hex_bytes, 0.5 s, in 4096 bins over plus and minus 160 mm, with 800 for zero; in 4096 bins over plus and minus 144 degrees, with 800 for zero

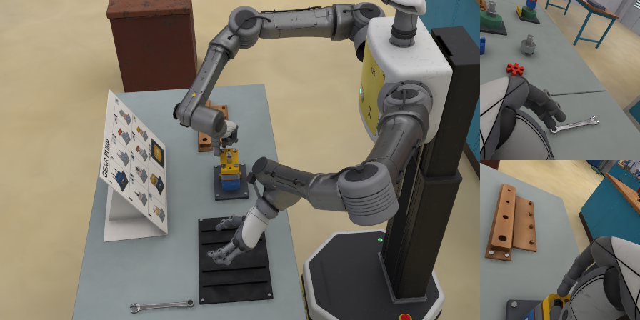R -95 1163 1365, -4 100 3, 44 -1 90, 5, tips 17 36 122, 18 67 124, 7 47 76, -11 44 69. L -97 1122 950, -78 59 23, 13 -21 97, 68, tips 12 -9 134, 26 -93 135, 7 -93 135, -11 -44 71. Base. Camera 1279, -2 66 75, 100 3 0

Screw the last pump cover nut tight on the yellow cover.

7F280382681880463CFFF80C82F80280D7B27FA80080082A8008008008008057FD800800800584800800800800800800800800800800800800800800800
